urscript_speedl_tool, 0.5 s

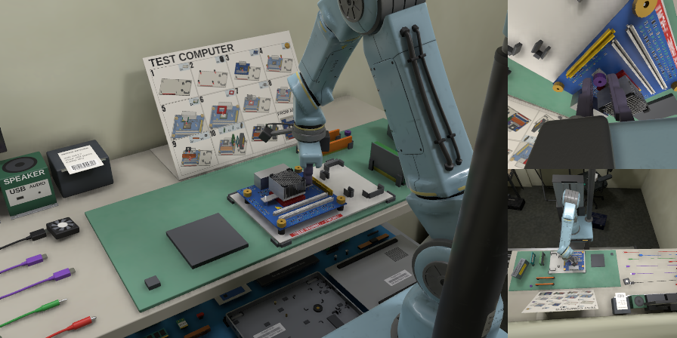R 105 555 936, 0 100 0, -2 0 -100, 21. Base. Camera 625, -1 50 86, 100 2 0

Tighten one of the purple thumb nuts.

speedl(in_tool([-0.019, 0.010, -0.008, 0.01, 0.00, -2.08]), a=5)
rq_move(181)
set_base([0.000, 0.000, 0.000])
